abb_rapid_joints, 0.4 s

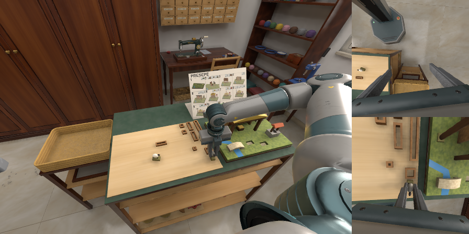R joints 90 69 -115 132 -107 79 85, 402 -386 847, -5 -11 -99, -33 -93 12, 17. L joints 114 61 -89 122 -68 102 -116, 463 317 1150, 0 0 -100, 0 100 0, 128. Torso joints 716. Base. Head -27 41. Camera 130 -38 1449, 67 -34 -66, -45 -89 0
T_ROB_R: MoveAbsJ [90.3,69.5,-114.6,131.7,-107.2,79.0,84.8], vmax, fine, tool0;
T_ROB_R: g_MoveTo 17.3;
T_ROB_L: MoveAbsJ [113.8,60.8,-88.9,122.1,-68.2,102.0,-116.1], vmax, fine, tool0;
T_ROB_L: g_MoveTo 128.0;
Set_torso [716.1];
Set_base [0.0,0.0,0.0];
Set_head [-27.0,41.5];

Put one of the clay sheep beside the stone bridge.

T_ROB_R: MoveAbsJ [97.6,76.6,-113.7,134.1,-103.3,83.6,64.3], vmax, fine, tool0;
T_ROB_R: g_MoveTo 8.9;
Set_base [-0.2,0.0,0.0];
